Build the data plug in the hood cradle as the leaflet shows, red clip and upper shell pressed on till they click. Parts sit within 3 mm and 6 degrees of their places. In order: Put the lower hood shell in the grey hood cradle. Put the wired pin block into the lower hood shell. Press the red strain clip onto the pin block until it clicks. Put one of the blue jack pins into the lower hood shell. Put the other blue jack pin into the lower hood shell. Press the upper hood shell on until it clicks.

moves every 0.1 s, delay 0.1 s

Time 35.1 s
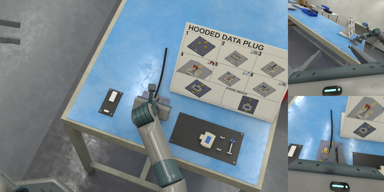C562 R520831419523577560593500464006e527797299 L387792473592538507524457413128e284823418

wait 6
R501500498
R501501498
R500503498
R500504499
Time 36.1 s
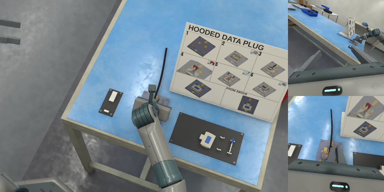C562 R520831419523577560593500464006e527797298 L387792473592538507524457413128e284823418

R500504499
R500503499
R500502499
hold
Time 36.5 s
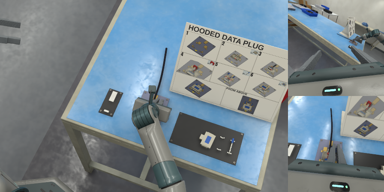C562 R520833419523577560593500464006e527797298 L387792473592538507524457413128e284823418

hold
R500500499500499500510
R500500499500499500506
hold
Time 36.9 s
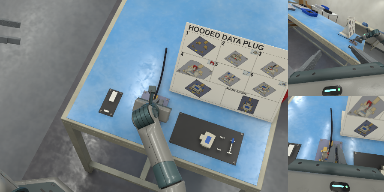C562 R520833419523577560593500464012e527798298 L387792473592538507524457413128e284823418

hold
hold
hold
R500489499
R504479497
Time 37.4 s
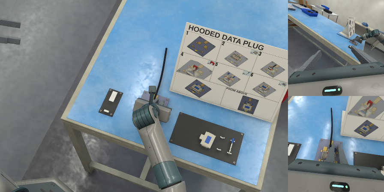C562 R520833419523577560594500465012e527797298 L387792473592538507524457413128e284823418

R518474490
R535477481
R551483473
R560488468501499500516
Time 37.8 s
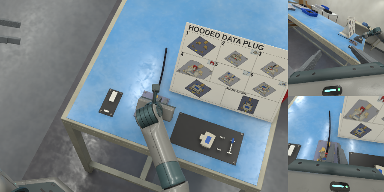C562 R524827416523577560594500465012e529794295 L387793473592538507524457413128e284823418

R565491465
R567494464e508479456
R568496464e506480460
R568497464e505480465
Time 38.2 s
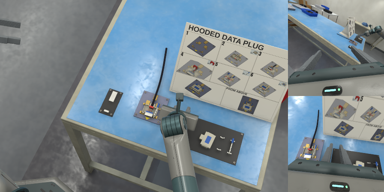C562 R544824406522577560594500466028e532787281 L387792472592538507524457413128e284823418

R568498464501499500500
R567500464
R566501464
R564503466
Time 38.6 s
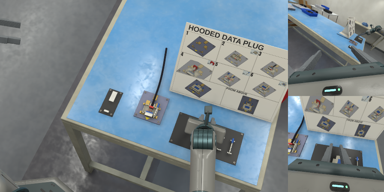C562 R566824394521576561594500467028e533781270 L387792472592538507524457413128e284823418

R557506469500500499500
R547508475
R531512482
R517513490
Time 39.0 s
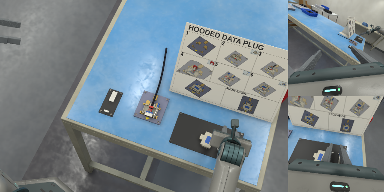C562 R585826384521576561594501467028e533779266 L387792472592538507524457413128e284823418

R506511495
hold
hold
hold
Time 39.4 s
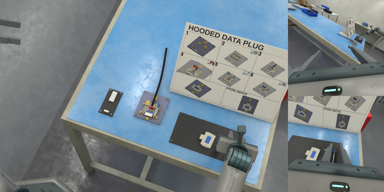C562 R589829381521576561594500467028e533780266 L387792472592538507524457413128e284823418

R500499500
hold
hold
R498503500501501500500
R497507500501503500500
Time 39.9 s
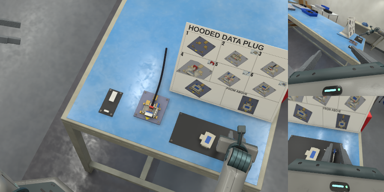C562 R590830381522576561594500467028e533780266 L387792472592538507524457413128e284823418

R497509499
R498509499500502500500
hold
R499503500
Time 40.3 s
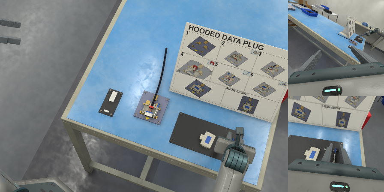C562 R589833381523576561593500464028e532781265 L387792472592538507524457413128e284823418

hold
hold
R499499500500500500472
hold
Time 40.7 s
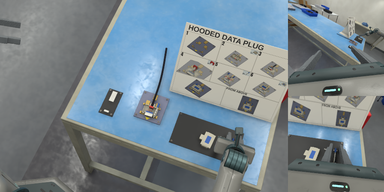C562 R589833381523576561593500464025e532782265 L387792472592538507524457413128e284823418

hold
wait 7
R498489500
R494481502
R482476508
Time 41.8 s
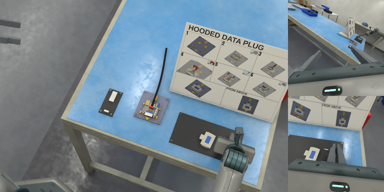C562 R589833381523576561593500464006e532782266 L387792472592538507524457413128e284823418

R467478515
R453483523
R443487528
R438490530
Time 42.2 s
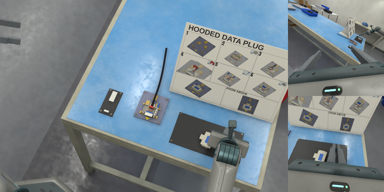C562 R581826386524576561593500464006e533780266 L387792472592538507524457413128e284823418

R436492531
R436494531e500509525
R436496531
R436497531
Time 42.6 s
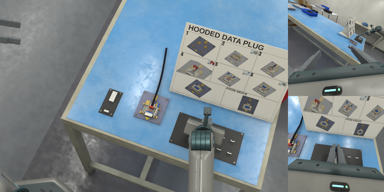C562 R561824396524576561593500464006e533783271 L387792472592538507524457413128e284823418

R435499531
R436500531
R436501531
R436502531
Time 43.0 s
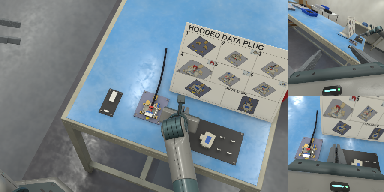C562 R541823407524576561593500464006e532788282 L387792473592538507524457413128e284823418

R438503530
R443504528e488516545
R449506524
R460510519
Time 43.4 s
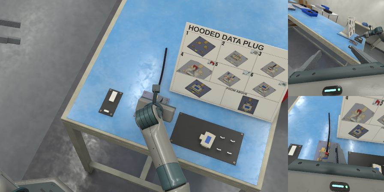C562 R521825417523576561593500464006e529794297 L387792473592538507524457413128e284823418

R470513513500499500500
R482515508
R491513503
R497509500
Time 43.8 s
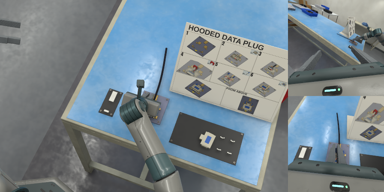C562 R510829423523576561593500464006e525798305 L387792473592538507524457413128e284823418

hold
R500501499
hold
hold
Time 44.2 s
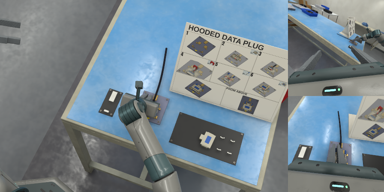C562 R509831423523576561594500465006e525800305 L387792473592538507524457413128e284823418

hold
hold
R500499498
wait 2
R501500499
R501502499500501500500
R501503499
R500504499
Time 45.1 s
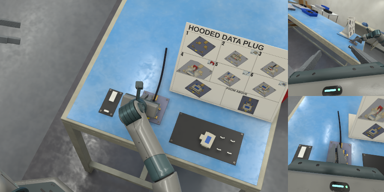C562 R509831423523576561594500465006e525800305 L387792473592538507524457413128e284823418

R500504499
R500504499
hold
hold
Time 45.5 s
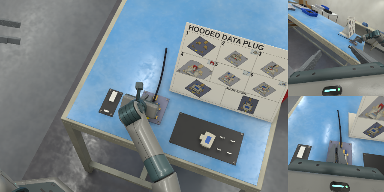C562 R509833423523576561593500464006e524801305 L387792473592538507524457413128e284823418

hold
hold
R500499499501500500510
R500499499501500500506
hold
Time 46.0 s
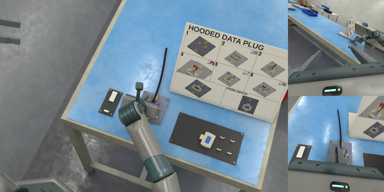C562 R509833423524576561593500464014e524801305 L387792473592538507524457413128e284823418

R500499498500500500500
hold
hold
R500499499
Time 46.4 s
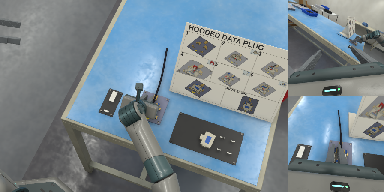C562 R509833423523576561593500464012e524801304 L387792473592538507524457413128e284823418

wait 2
R500490499500499500500
R501481498499497500500
R508477494497490500500
R516479487495481501500
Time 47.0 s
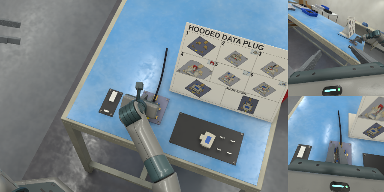C562 R509831423523576561594500465012e525800305 L387792473592538507524457413128e284823418

R531484476493472502500
R543486467491465502526
R552489460491462501500
R557490456491461500540
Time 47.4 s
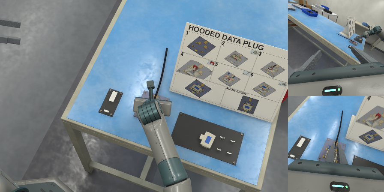C562 R517826417507581559600499490021e531789296 L387792473592537507524457413128e284823418

R558494455491462499526
R559496454491461498517
R558499453491461497500
R558500452492460495500
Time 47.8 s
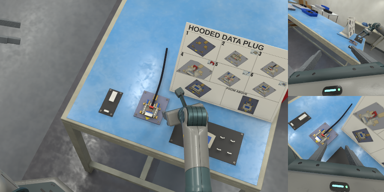C562 R536824402484587547595500532078e535779287 L387792472592538507524457413128e284823418

R556503452492460494500
R552505455492461493500
R543508462493464493500
R532510471494469493500
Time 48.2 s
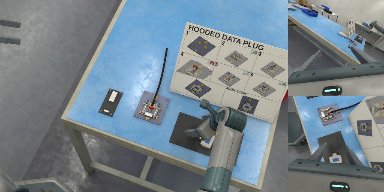C562 R554825387472591530572500570078e536774291 L387792472592538507524457413128e284823418

R520513481496478494500
R510514490497487496500
R503511495
hold
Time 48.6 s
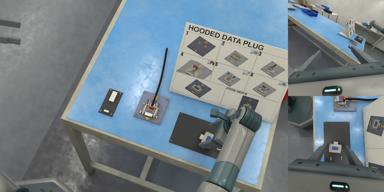C562 R562829380470594517549500587078e536772297 L387792473592538507524457413128e284823418

R500502499500499499500
hold
hold
hold
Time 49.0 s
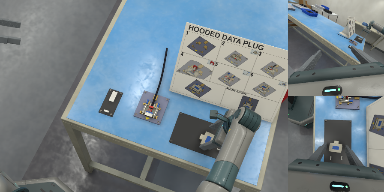C562 R563831379471594516548500588078e536772297 L387792472592538507524457413128e284823418

R499505499
R498510499
R498513499
R499512500
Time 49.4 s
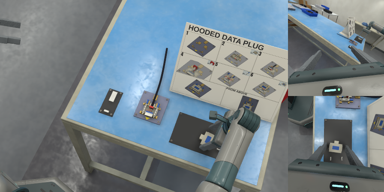C562 R563833379471594516547500588078e536773297 L387792472592538507524457413128e284823418

hold
R499503500
hold
R499500499499500500469
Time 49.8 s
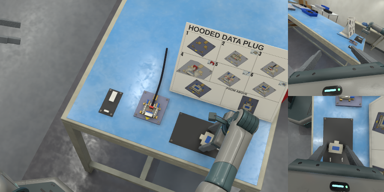C562 R563835380471594516547500588078e535774298 L387792473592538507524457413128e284823418

hold
hold
hold
hold
hold
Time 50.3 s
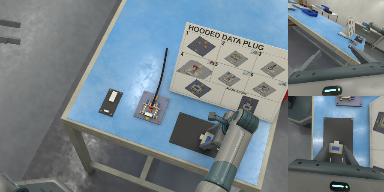C562 R563836380471594515547501588058e535774298 L387792473592538507524457413128e284823418

R499490500500502499500
R497481501500505499500
R492476505501511500500
R484477509501517500500
R477482514501522501500
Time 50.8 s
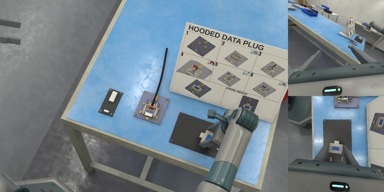C562 R562831380472595516552500586058e536773296 L387792473592538507524457413128e284823418

R471485517500525501500
R467489520500525501500
R464491521500525501500
R462493521501525501500
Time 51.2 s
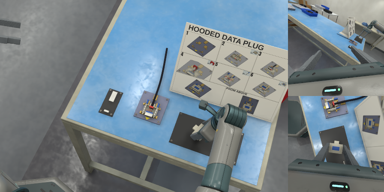C562 R554826386477595523572500569058e536773292 L387792472592538507524457413128e284823418

R462494522501526501500
R461495522501526500500
R461496522501525500500
R461498522500525500500
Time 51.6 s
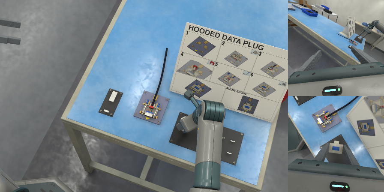C562 R542825393485595529589500546058e536774291 L387792472592538507524457413128e284823418

R461499522500525501500
R462500522500526501500
R462500521501525501500
R463501521501525500500
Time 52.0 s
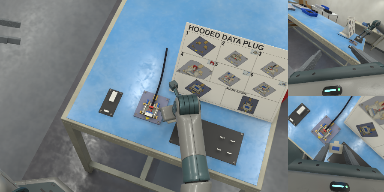C562 R530825401493595532598500520058e535776295 L387792473592538507524457413128e284823418

R464502520501525500500
R466504518500526500500
R469505516500525500500
R475508513500524500500
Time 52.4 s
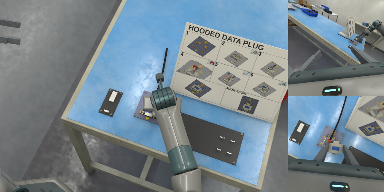C562 R518825407503594533600500491058e533779304 L387792473592538507524457413128e284823418

R482511510500522500500
R489513505500516500500
R494513502
hold
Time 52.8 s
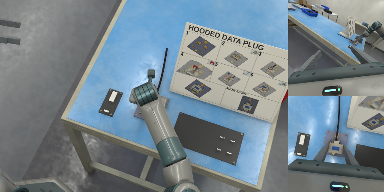C562 R511829412510594531594500467058e530783312 L387792473592538507524457413128e284823418

R500504499
R500501499
hold
hold
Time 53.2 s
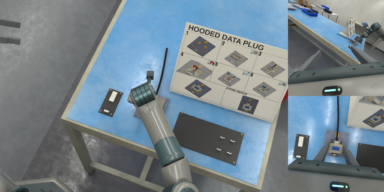C562 R511831412512594531593500464058e530784312 L387792473592538507524457413128e284823418

hold
R500500499
R500502499
R500504499
R500505499
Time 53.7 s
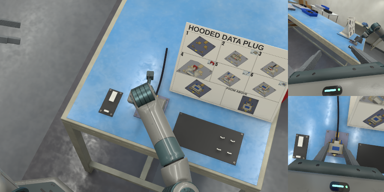C562 R511832412512594531593500464058e530784312 L387792473592538507524457413128e284823418

R500505499
R500504499
hold
hold
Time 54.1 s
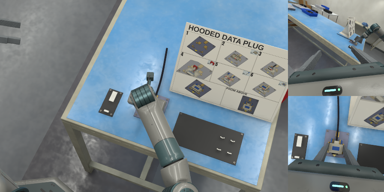C562 R511834412512594531593500464058e529785312 L387792473592538507524457413128e284823418

R500500499
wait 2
R500504499
R500507499
R500510499
R500512499
R500514499
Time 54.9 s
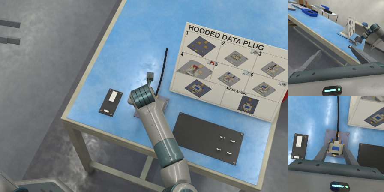C562 R511834412512594531593500464058e529786311 L387792472592537507524457413128e284823418

R500514499
R500514499499500500500
hold
hold
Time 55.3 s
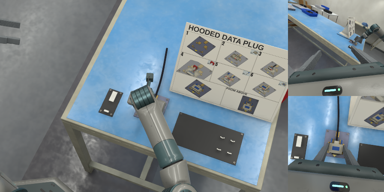C562 R511834412512594532593500464058e529786311 L386792472592537507524457413128e284823418

hold
R500509499
R500505499
R500501499
R500498499
R500497499
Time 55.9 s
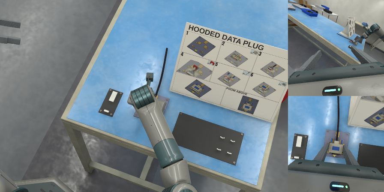C562 R511834412512594531593500464058e529786311 L387793473592538507524457413128e284823418

hold
hold
hold
hold
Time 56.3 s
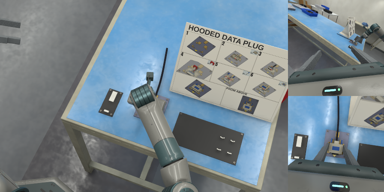C562 R511834412512594531593500464058e529786312 L387792473592538507524457413128e284823418

hold
R500500499
R500501499
hold
R500501499500500500511
hold
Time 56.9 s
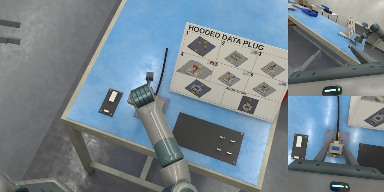C562 R511834412512594531593500464058e529786312 L387792473592538507524457413128e284823418

hold
hold
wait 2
R500492499
R500483498
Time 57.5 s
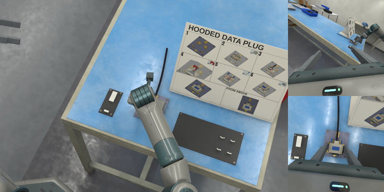C562 R511834412512594531593500464069e529786312 L387792473592538507524457413128e284823418

R499469495e506483500
R497460491
R494454481
R490453472500500500530
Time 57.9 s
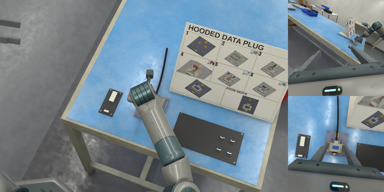C562 R511826411512594531593500464069e531782312 L387792473592538507524457413128e284823418

R488459464
R487467463
R491479472
R494489484
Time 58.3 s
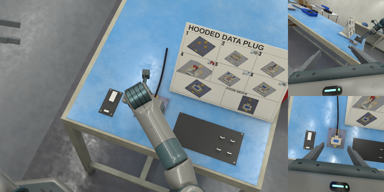C562 R507813402512594531593500464099e534775307 L387792473592537507524457413128e284823418

hold
hold
hold
hold
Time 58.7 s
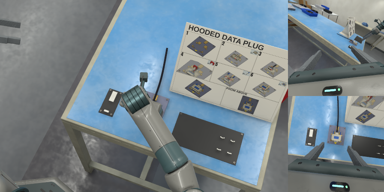C562 R506810398512594531593500464099e534774305 L387792473592538507524457413128e284823418

hold
hold
hold
hold
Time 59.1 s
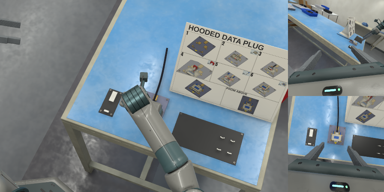C562 R506810398512594531593500464099e534774305 L387792473592538507524457413128e284823418

hold
hold
